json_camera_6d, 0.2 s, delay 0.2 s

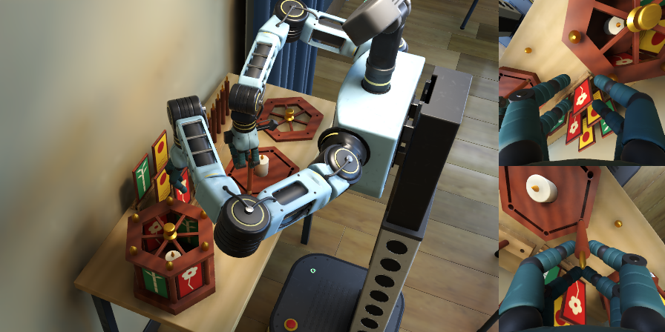R -16 -10 1537, -2 69 73, 35 69 -64, 10, tips 19 -13 131, 19 14 131, -19 6 128, -19 -6 128. L -143 36 1388, -2 68 73, -93 25 -26, 27, tips 18 22 131, 19 -22 131, -19 -22 131, -19 22 131. Base. Camera 1285, 2 -68 -73
{"right": {"position": [-0.016, -0.010, 1.537], "rotation": [0.936, -0.243, 0.256, 0.352, 0.686, -0.636], "gripper": 0.010, "thumb": [0.019, -0.013, 0.131], "index": [0.019, 0.014, 0.131], "middle": [-0.019, 0.006, 0.128], "ring": [-0.019, -0.006, 0.128]}, "left": {"position": [-0.143, 0.036, 1.388], "rotation": [0.357, 0.686, -0.634, -0.934, 0.246, -0.259], "gripper": 0.027, "thumb": [0.018, 0.022, 0.131], "index": [0.019, -0.022, 0.131], "middle": [-0.019, -0.022, 0.131], "ring": [-0.019, 0.022, 0.131]}, "base": [0.000, 0.000, 0.000]}

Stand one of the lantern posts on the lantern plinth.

{"right": {"position": [-0.016, -0.002, 1.545], "rotation": [0.936, -0.243, 0.256, 0.353, 0.686, -0.636], "gripper": 0.000, "thumb": [0.019, -0.003, 0.127], "index": [0.019, -0.002, 0.124], "middle": [-0.019, -0.002, 0.124], "ring": [-0.019, 0.001, 0.124]}, "left": {"position": [-0.143, 0.036, 1.388], "rotation": [0.357, 0.686, -0.634, -0.934, 0.246, -0.259], "gripper": 0.028, "thumb": [0.019, 0.022, 0.131], "index": [0.019, -0.022, 0.131], "middle": [-0.019, -0.022, 0.131], "ring": [-0.019, 0.022, 0.131]}, "base": [0.000, 0.000, 0.000]}
